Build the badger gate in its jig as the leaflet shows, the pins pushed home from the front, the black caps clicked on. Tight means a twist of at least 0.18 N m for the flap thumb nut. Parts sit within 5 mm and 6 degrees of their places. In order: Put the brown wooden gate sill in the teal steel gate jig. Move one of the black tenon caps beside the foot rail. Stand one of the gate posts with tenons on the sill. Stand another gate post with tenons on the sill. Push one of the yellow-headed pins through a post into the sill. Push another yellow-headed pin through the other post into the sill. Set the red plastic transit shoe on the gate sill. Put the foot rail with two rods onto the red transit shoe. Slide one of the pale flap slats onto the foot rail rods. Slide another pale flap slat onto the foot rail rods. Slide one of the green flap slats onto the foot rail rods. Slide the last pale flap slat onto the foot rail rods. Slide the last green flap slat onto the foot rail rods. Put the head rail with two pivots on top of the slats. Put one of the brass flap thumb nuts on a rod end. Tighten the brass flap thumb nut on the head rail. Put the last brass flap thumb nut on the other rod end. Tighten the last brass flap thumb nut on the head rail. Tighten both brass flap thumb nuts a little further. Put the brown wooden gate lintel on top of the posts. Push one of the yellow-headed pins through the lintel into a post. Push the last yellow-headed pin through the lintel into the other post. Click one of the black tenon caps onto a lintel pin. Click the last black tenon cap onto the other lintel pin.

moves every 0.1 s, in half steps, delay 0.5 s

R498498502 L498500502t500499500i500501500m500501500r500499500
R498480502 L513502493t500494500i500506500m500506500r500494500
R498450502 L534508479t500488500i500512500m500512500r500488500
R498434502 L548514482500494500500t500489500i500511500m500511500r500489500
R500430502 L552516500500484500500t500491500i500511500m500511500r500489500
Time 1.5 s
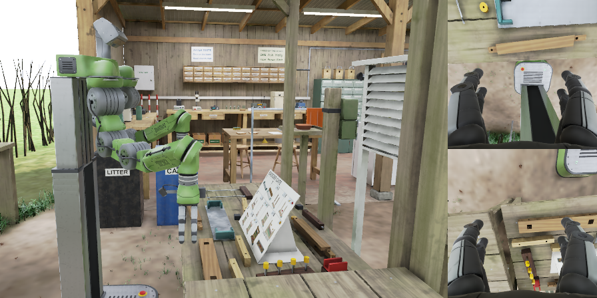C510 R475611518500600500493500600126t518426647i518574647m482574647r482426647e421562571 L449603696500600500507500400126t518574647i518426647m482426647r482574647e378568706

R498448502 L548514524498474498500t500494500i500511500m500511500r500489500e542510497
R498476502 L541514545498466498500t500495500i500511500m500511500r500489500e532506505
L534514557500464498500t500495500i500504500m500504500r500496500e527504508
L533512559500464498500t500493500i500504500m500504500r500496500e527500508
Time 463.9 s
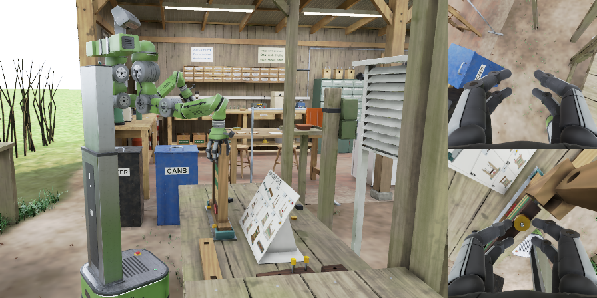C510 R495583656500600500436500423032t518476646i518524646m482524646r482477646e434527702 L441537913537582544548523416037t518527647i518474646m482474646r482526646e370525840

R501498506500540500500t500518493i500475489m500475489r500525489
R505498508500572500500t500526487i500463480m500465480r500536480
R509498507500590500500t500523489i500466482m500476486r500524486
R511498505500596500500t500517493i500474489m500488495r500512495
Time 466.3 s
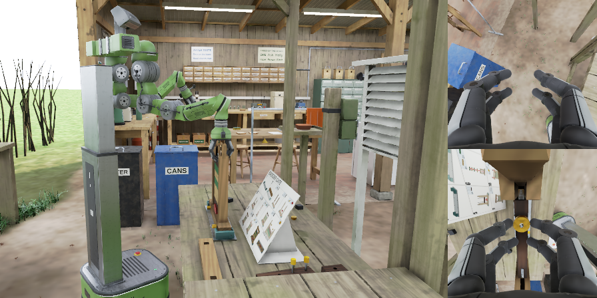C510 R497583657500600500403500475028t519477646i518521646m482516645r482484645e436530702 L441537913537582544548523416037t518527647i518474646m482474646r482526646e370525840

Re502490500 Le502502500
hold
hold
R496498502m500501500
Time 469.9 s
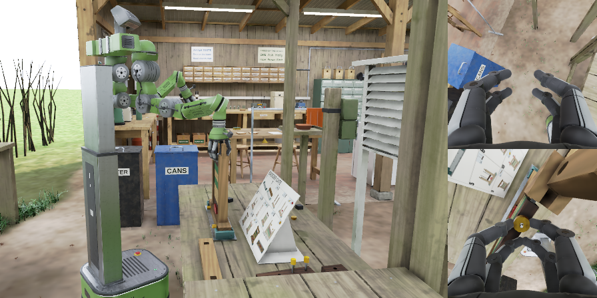C510 R496583657500600500425500434021t519481646i518517646m482505646r482496646e434527703 L442537913537582544548523416037t518527647i518474646m482474646r482526646e370526840

R500496504500522500500t499530484i500457472m500461469r500539468
R499502512502530500500t499515492i500469479m500458467r500542467
R499500514500534500500t499516491i500467477m500457465r500543465
R499500514500534500500
R500500516500530500500t499518489i500467475
R500502516502526500500m500455463
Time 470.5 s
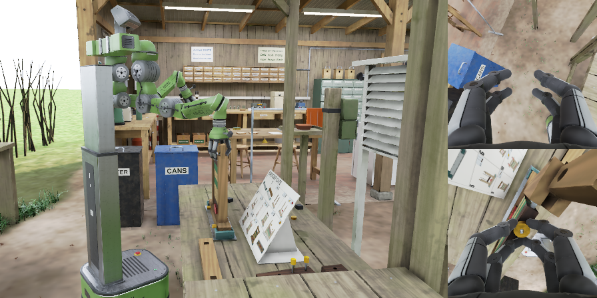C510 R496582656500600499423500437000t519497639i518504641m482505645r482496645e434527702 L442537913537582544548524416037t518527647i518474646m482474646r482526646e370526840

R500502516502518500500t499519488i500467474r500539466
Rm500454462
R495504515502502500500t499490506i500506504m500497500r500496502
Rt499493506i500503504
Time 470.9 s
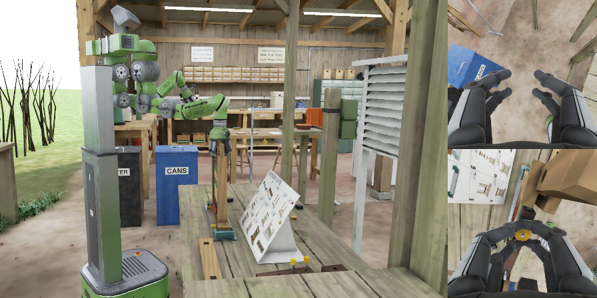C510 R497582656500600499410500457000t519497640i518502642m482505646r482500644e435528702 L442537912537582544548524416037t518527647i518474646m482474646r482526646e370526840

Rt499495505i500502504r500497502
Rt500508497i500487494m500478489r500517492
Rt500523487i500470479m500462474r500534477
Rt500530479i500460465m500450458r500546461
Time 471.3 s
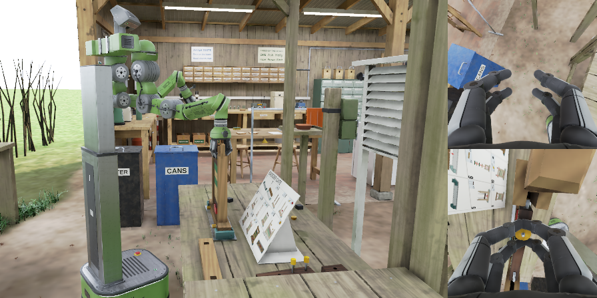C510 R497582656500600499405500469000t519496641i518502643m482507647r482500644e435528702 L442537912537582544548524416037t518527647i518474646m482474646r482526646e370526840

Rt500527481i500463468
Rm500452459r500544462
R497504512
R499504508
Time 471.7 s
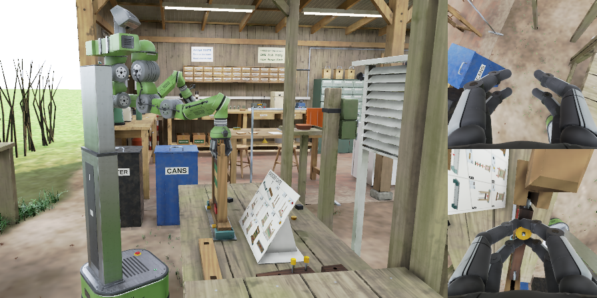C510 R497582656500600499405500469000t518492646i518502645m482507648r482496646e435528702 L441537913537582544548524416037t518527647i518474646m482474646r482526646e370526840

R500504502
R502504498m500453461r500542464
R501504494m500452460r500544463
R501502494m500454461r500540465
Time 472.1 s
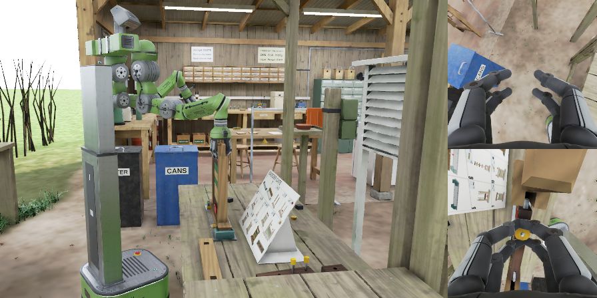C510 R497582656500600499405500469000t519494645i518500643m482507647r482498645e435528702 L441537912537582544548524416037t518527647i518474646m482474646r482526646e370526840

hold
Rm500452459r500542463
R496498500t499524485i500468476m500457468r500537472
Rt499521488i500473481m500461474r500533477
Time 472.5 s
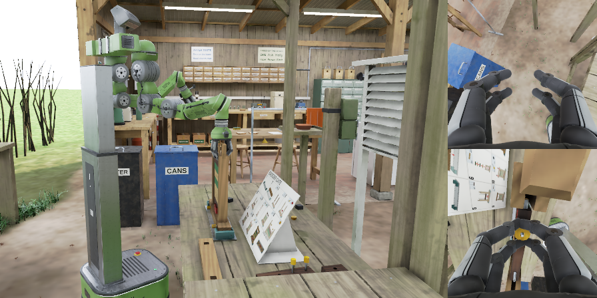C510 R498583655500600500405500469000t520493645i518500643m482506647r482499645e437528701 L441537913537582544548523416037t518527647i518474646m482474646r482526646e370526841

Rm500464474r500530478
Rm500462473r500532477
hold
hold
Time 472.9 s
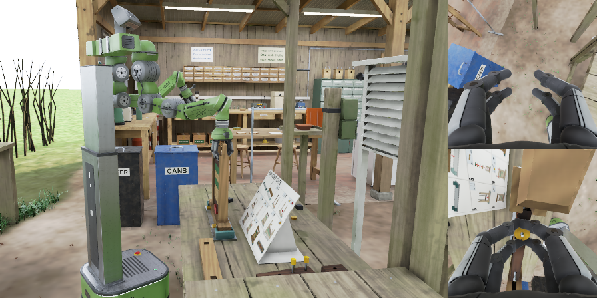C510 R499583654500600500405500469000t520492645i518500643m482507648r482499645e437528700 L441537913537582544548523416037t518527647i518474646m482474646r482526646e370526840

R498500500m500461473
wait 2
Rt499522487i500471480m500460472r500534476
Rt499513492i500483489m500472482r500522486
Rt499496499i500506500m500497495r500496498
Rt500483501i500524503m500518498r500477501
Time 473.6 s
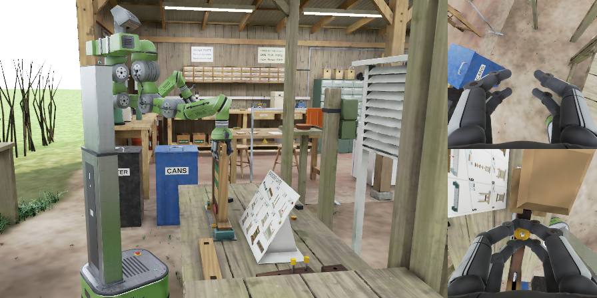C510 R499583654500600500405500469000t519492645i518500643m482506648r482499645e437528700 L441537913537582544548523416037t518527647i518474646m482474646r482526646e370526840

Rt500480503i500528504m500520500r500474502
Rt500485502i500529504m500520501r500473503
R496496500t500495501i500521502r500489501
Ri500505500m500503500r500498500
Ri500497500m500499500r500502500
Ri500494500
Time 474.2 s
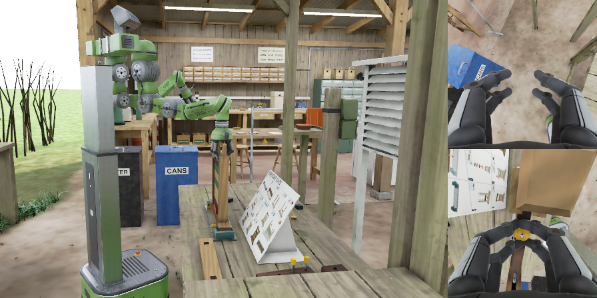C510 R499583654500600500405500469000t519487645i518503642m482509645r482495644e437528700 L442537913537582544548523416037t518527647i518474646m482474646r482526646e370526840

hold
Ri500498500
hold
R496498500
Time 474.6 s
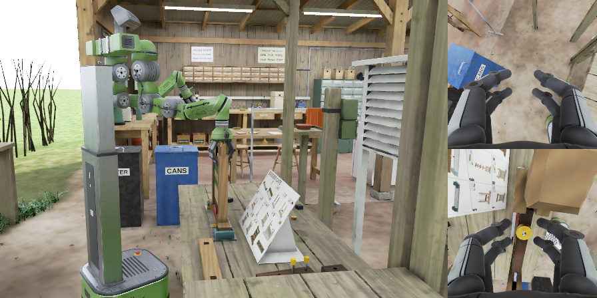C510 R499583654500600500405500469043t519473647i518532647m482528646r482472647e437528700 L441537913537582544548523416037t518527647i518474646m482474646r482526646e370526840

hold
R496494500
R496488500
R498482500
R498476500
R498474500
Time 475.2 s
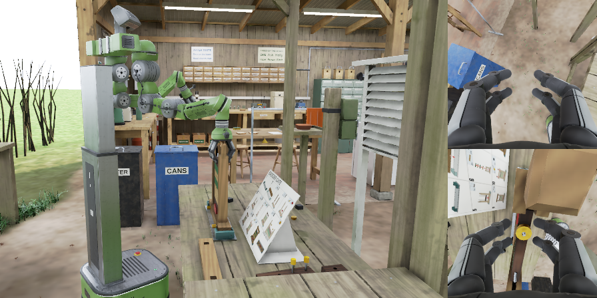C510 R499583654500600500405500469037t519474647i518527647m482526646r482474646e437528700 L442537913537582544548523416037t518527647i518474646m482474646r482526646e370526840

R496478500
R496486500
R496494500
hold
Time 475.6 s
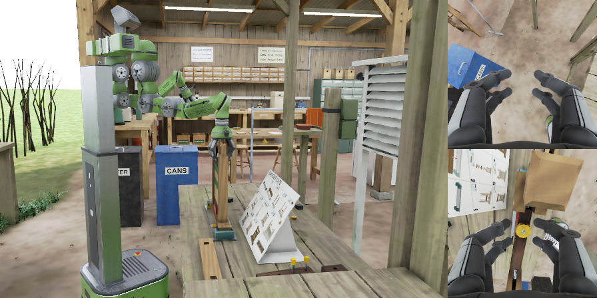C510 R499580654500600500405500469037t519474647i518527647m482526646r482474646e437527700 L442537913537582544548523416037t518527647i518474646m482474646r482526646e370526840

hold
hold
R497500506500506500500t500503499i500496499m500497499r500503499
R495500511500514500500t500511497i500486496m500486496r500514496
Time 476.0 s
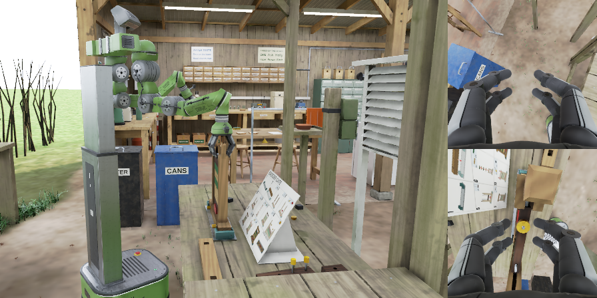C510 R499577654500600500405500469037t519474647i518527647m482526646r482474646e437525700 L441537913537582544548523416037t518527647i518474646m482474646r482526646e370526840

R494502515500518500500t500504499i500496499m500496499r500504499
R492506517500520500500t500498501i500503501m500503501r500498501
R494508515500516500500
R495512509500510500500
R496514504
R496516502500502500500
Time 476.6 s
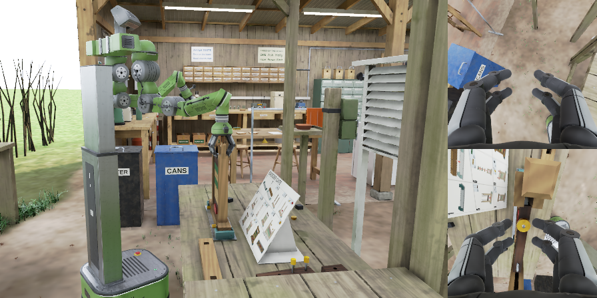C510 R499577655500600500404500474028t519478646i518522645m482522645r482478645e437525701 L442537913537582544548523416037t518527647i518474646m482474646r482526646e370526840

R496516500
R498510500
R498504500
hold
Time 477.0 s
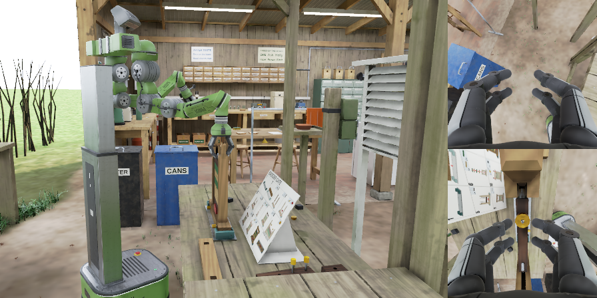C510 R498579658500600500401500485032t519476647i518524646m482524646r482477646e436528702 L441537913537582544548523416037t518527647i518474646m482474646r482526646e370526840

R496498500
hold
R496498500500496500500
R492498499500470500500
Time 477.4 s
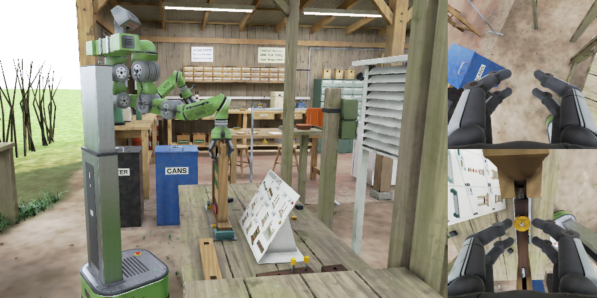C510 R498583658500600500401500486032t519476647i518524646m482525646r482476646e436530703 L442537913537582544548523416037t518527647i518474646m482474646r482526646e370526840

R490498497500444500500
R487498495500432500500
R487496495500436500500
R492498497502460500500
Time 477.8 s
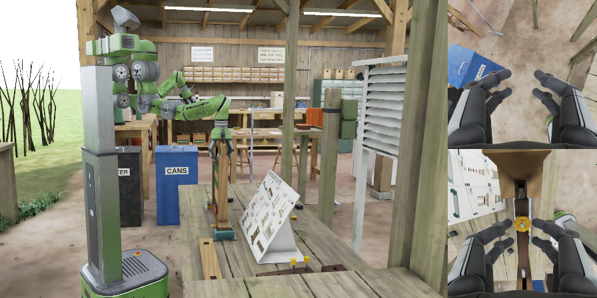C510 R498583658500600500401500486032t519476647i518524646m482525646r482476646e436530703 L441537913537582544548523416037t518527647i518474646m482474646r482526646e370526840

hold
R496498500
hold
hold
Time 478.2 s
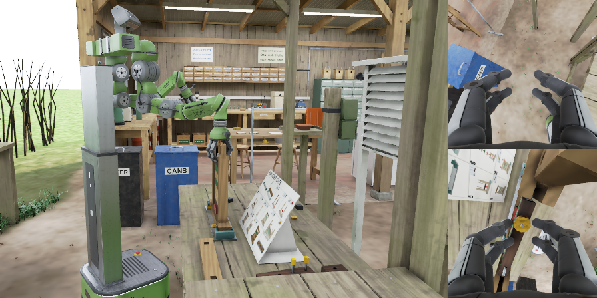C510 R496583657500600499415499447032t519476647i518524646m482525646r482476646e435528703 L442537913537582544548523416037t518527647i518474646m482474646r482526646e370526840

hold
hold
R496498500
hold
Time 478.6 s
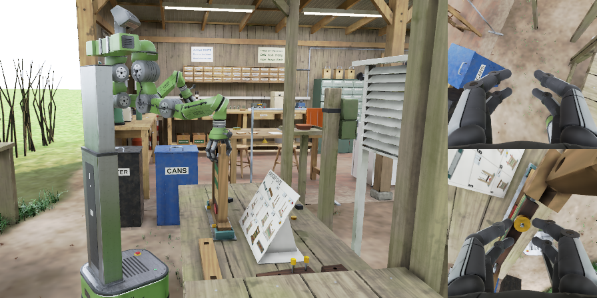C510 R496583657500600500422500438032t519476647i518524646m482525646r482476646e434528703 L442537913537582544548523416037t518527647i518474646m482474646r482526646e370526840

hold
Rt500503500i500498501m500498501r500502501
Rt500505500i500496501m500496501r500504501
Rt500505500i500495500m500495500r500505500
Rt500505500i500494500m500494500r500506500
Rt500501500i500498500m500494500r500506500
Rm500495500r500505500
Ri500499499m500494500r500506500
Rm500494500r500506500
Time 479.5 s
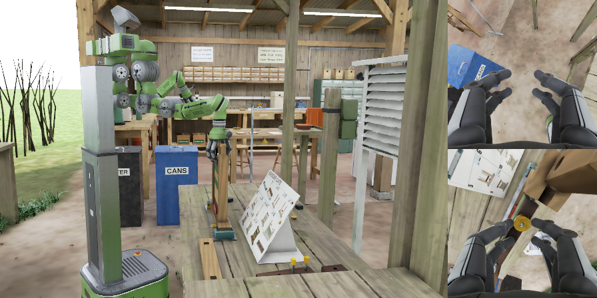C510 R496583657500600500422500438027t519479647i518522647m482522647r482478647e434528703 L442537913537582544548523416037t518527647i518474646m482474646r482526646e370526840

Rm500494500r500506500
Rm500494499r500506499
Rm500494500r500506500
Rm500495500r500505500
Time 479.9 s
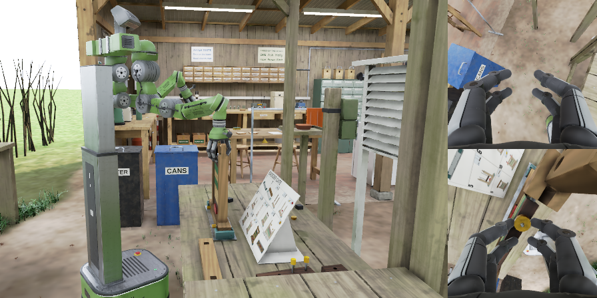C510 R496583657500600500422500438025t519480647i518521648m482516647r482485647e434528703 L441537913537582544548523416037t518527647i518474646m482474646r482526646e370526840

Rt500509497i500488496m500491496r500509496
Rt500522490i500470486m500474483r500526483
Rt500533482i500456473m500461468r500539468
Rt500535480i500453469m500459465r500541465
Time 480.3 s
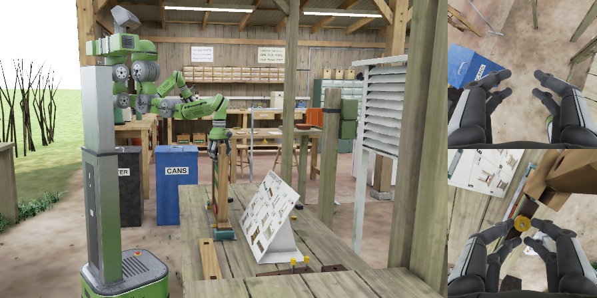C510 R496583657500600500422500438026t519480647i518521647m482509647r482492647e434528703 L442537913537582544548523416037t518527647i518474646m482474646r482526646e370526840

Rm500459466
hold
hold
hold
hold
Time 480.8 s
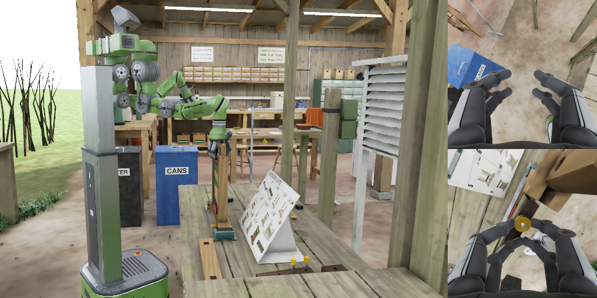C510 R496583657499600500422500438021t518483646i518519646m482505645r482496645e434528703 L442537913537582544548523416037t518527647i518474646m482474646r482526646e370526840

R496494500
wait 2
R498494500498508498500
R500494502498516498500
R500494502500522500500
R500494502500528500500
R502494504498532498500
R502494504498532498500
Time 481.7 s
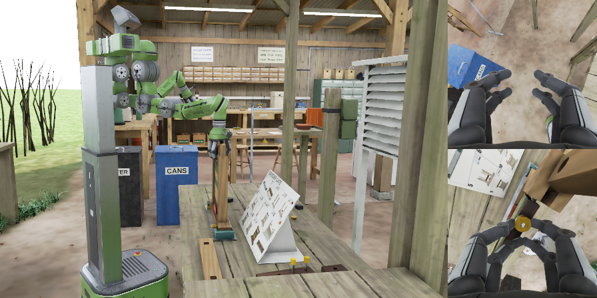C510 R495583657499600501422500438020t518483646i518519646m482505645r482496645e434528703 L442537913537582544548523416037t518527647i518474646m482474646r482526646e370526840

R499500508500526500500t500527484m500459466r500542465
R497500514502518500500i500469478m500457465r500542465
R498498516502510500500t499519488
R496498517500504500500t499493506i500506506m500499502r500500502
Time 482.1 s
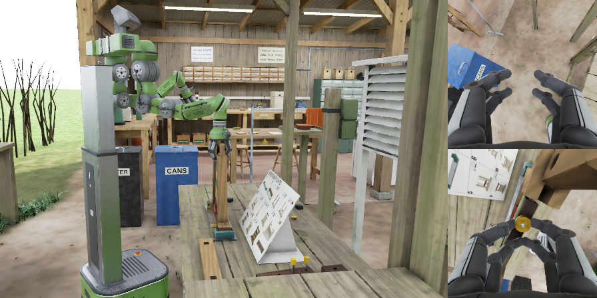C510 R496583657499600500413499450020t518483646i518519646m482505645r482496645e434528703 L442537913537582544548523416037t518527647i518474646m482474646r482526646e370526840

hold
Rt499495505i500504505
Rt499495502i500499502m500496499
hold
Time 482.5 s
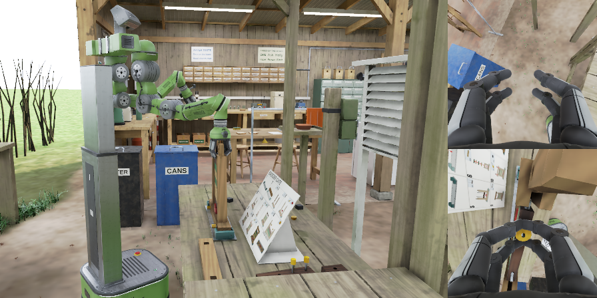C510 R497582656500600499405499468000t520497641i518504641m482505645r482496645e435529703 L442537912537582544548524416037t518527647i518474646m482474646r482526646e370526840

Rt500511495i500487494m500480490r500517491
Rt500525487i500471481m500463476r500534477
R497506514t500533478i500460466m500452459r500546460
R501504510i500463468m500453460r500544462
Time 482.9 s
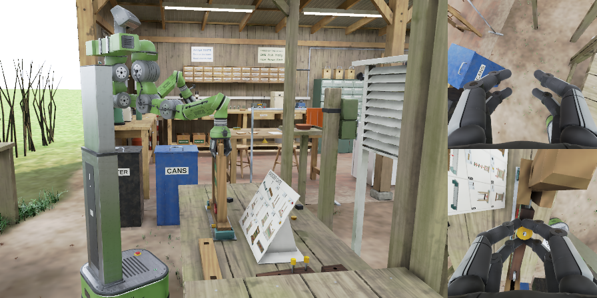C510 R497582656500600498405499470000t519491646i518507645m482509648r482495647e435529703 L442537913537582544548524416037t518527647i518474646m482474646r482526646e370526840

R503504506
R504502502i500463469
R504502498
R504502496
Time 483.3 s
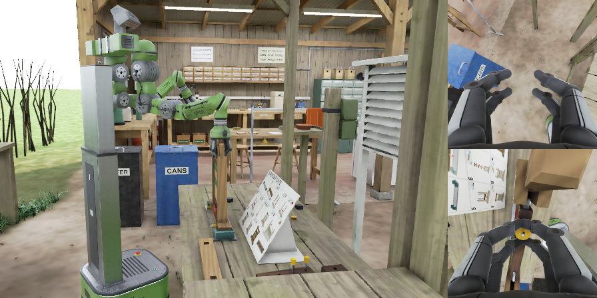C510 R497582656500600498405499470000t519496644i518502644m482506647r482496646e435529703 L442537912537582544548524416037t518527647i518474646m482474646r482526646e370526840

R502500498
hold
hold
R496496502
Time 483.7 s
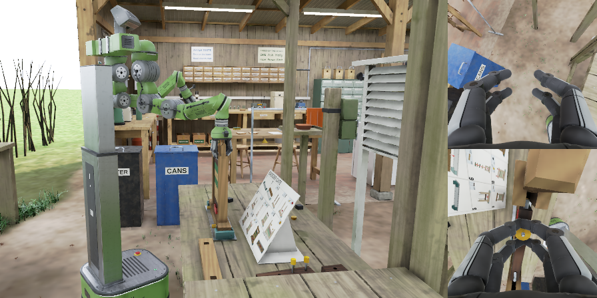C510 R499582656500600499405499470000t519496645i518501643m482506647r482497646e437528702 L441537913537582544548523416037t518527647i518474646m482474646r482526646e370526841

Ri500464470m500454461r500542463
Rt499520487i500474481m500464473r500532475
Rt499499497i500499496m500491491r500505493
Rt499482501i500521503m500516499r500481500
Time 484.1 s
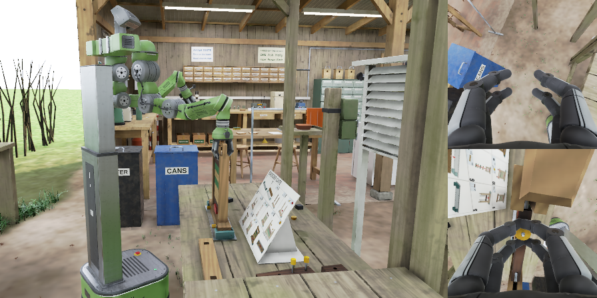C510 R500583655499600499405499470000t519495645i518501643m482506647r482497646e438528701 L442537913537582544548524416037t518527647i518474646m482474646r482526646e370526840

Rt499479502i500526504m500519500r500478501
Rt500481503i500527505m500518502r500478503
Rt500493501i500520502m500511500r500489501
Ri500510500m500504500
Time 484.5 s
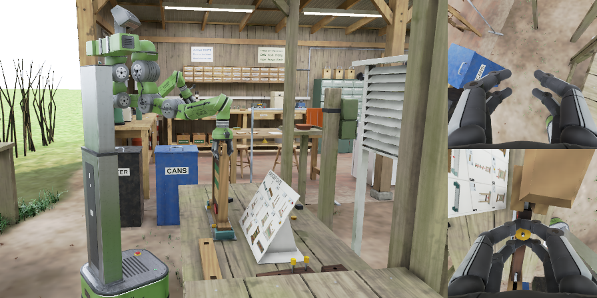C510 R499583655499600499405499469000t519495645i518501643m482506647r482497646e438528701 L441537913537582544548523416037t518527647i518474646m482474646r482526646e370526840

Ri500499500m500501500
Ri500495500m500499500
Ri500495500
Ri500497500m500499500
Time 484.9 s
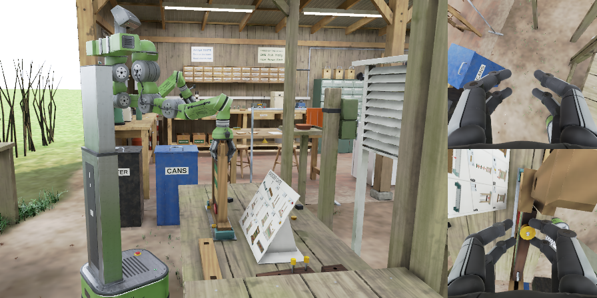C510 R500582655500600499405499469032t518475646i518523646m482523646r482478646e438528701 L442537913537582544548523416037t518527647i518474646m482474646r482526646e370526840

hold
hold
hold
hold
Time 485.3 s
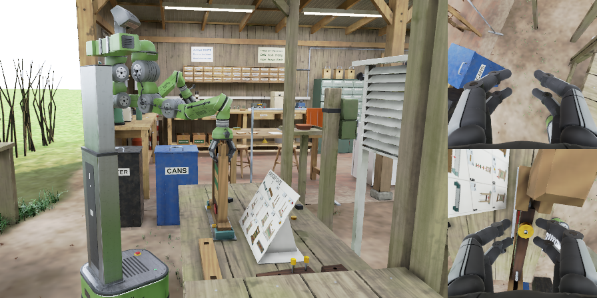C510 R499583655500600499405499470039t518474646i518529647m482527647r482474646e438528701 L441537913537582544548523416037t518527647i518474646m482474646r482526646e370526840

R496500500
hold
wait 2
R496492500
R496484500
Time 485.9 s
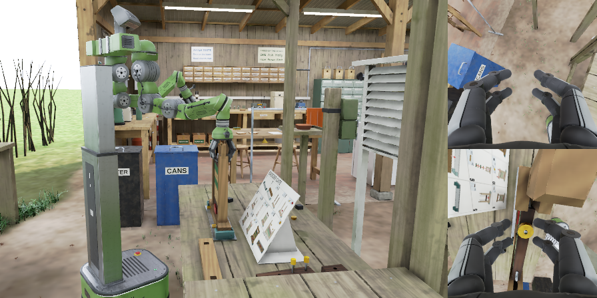C510 R499583655500600499405499470037t518474646i518526647m482526646r482474646e438528701 L441537913537582544548523416037t518527647i518474646m482474646r482526646e370526840

R498478500
R498474500
R498476500
R496482500
R496488500
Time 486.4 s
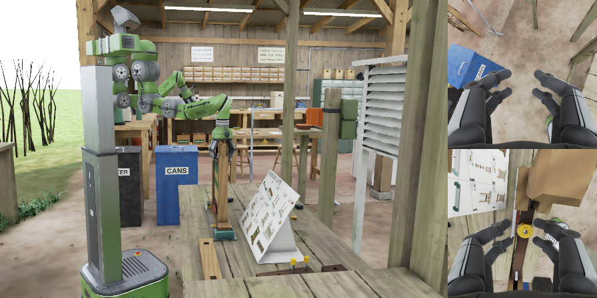C510 R499582655500600499405499469037t518474646i518526647m482526646r482474646e437528701 L442537913537582544548523416037t518527647i518474646m482474646r482526646e370526840

hold
hold
R494500505500506500500t500502500i500498500m500498500r500502500
R493502509500512498500t500507498i500489497m500489497r500510497
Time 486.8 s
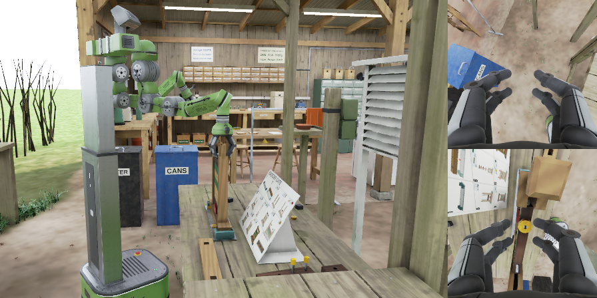C510 R499577655500600499405499469037t518474646i518526647m482526646r482474646e438526700 L441537913537582544548523416037t518527647i518474646m482474646r482526646e370526840

R491506513502518498500t500501500i500499500m500499500r500501500
R489506513502520500500r500499501
R491510511500516500500
R495512507500510500500
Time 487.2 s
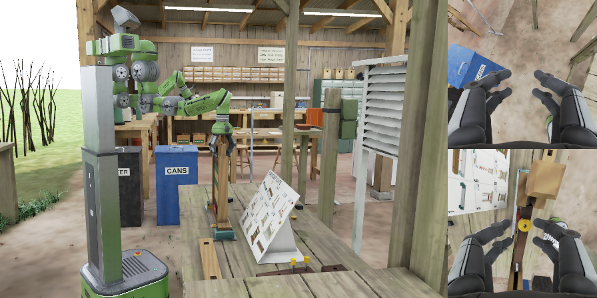C510 R499577655500600499405499470036t518474646i518526647m482526646r482474646e438525700 L442537913537582544548523416037t518527647i518474646m482474646r482526646e370526840

R496516502
R498516500
R498514500
R496510500
